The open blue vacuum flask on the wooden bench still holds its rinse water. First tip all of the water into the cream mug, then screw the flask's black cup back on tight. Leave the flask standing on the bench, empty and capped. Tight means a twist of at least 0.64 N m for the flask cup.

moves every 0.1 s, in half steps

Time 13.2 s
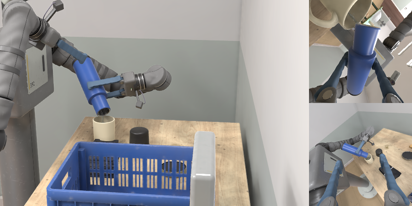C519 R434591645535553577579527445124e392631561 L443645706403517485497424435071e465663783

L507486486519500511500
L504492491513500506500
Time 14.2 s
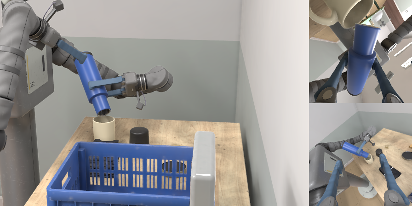C519 R434591645535553577579527445124e392631561 L443643704402514486500428430071e466662780

L497506508487502494500
L493512514479502488500
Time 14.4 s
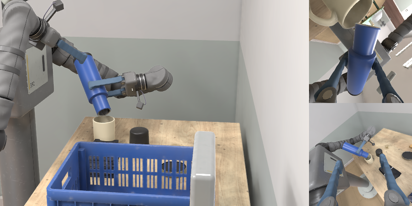C519 R434591645535553577579527445124e392631561 L443644705402516486498426433071e466662781

L489516519473500486500
L489518524468500483500e486508534
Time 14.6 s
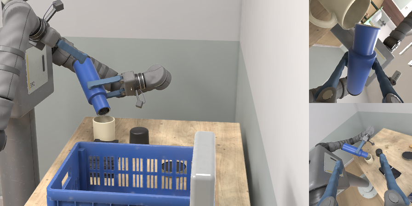C519 R434591645535553577579527445124e392631561 L442645707403519484494420440071e465662783

L487518525463500479500
L487520525461500478500
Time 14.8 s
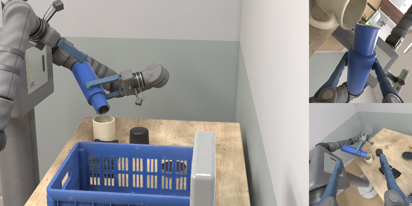C519 R434591645535553577579527445124e392631561 L441647709405524482489415449071e464663786

L486522524460500477500
L488524521460500480500
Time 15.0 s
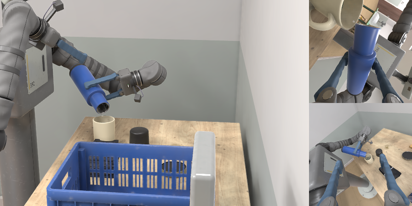C519 R434591645535553577579527445124e392631561 L440649711406528478483410460071e462663790

L490528518460500480500
L494530515460502480500
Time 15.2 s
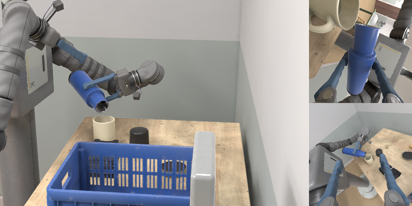C519 R434591645535553577579527445124e392631561 L439651712408531475477407471071e460664794

L494534513461502478500
L496530509460500477500
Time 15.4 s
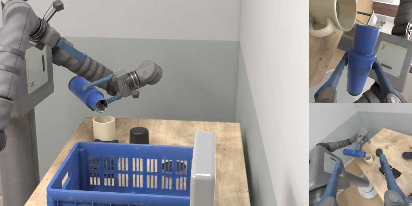C519 R434591645535553577579527445124e392631561 L438654713410533472471406482071e458665797

L498526506460500477500
L499516504459500479500e472514530
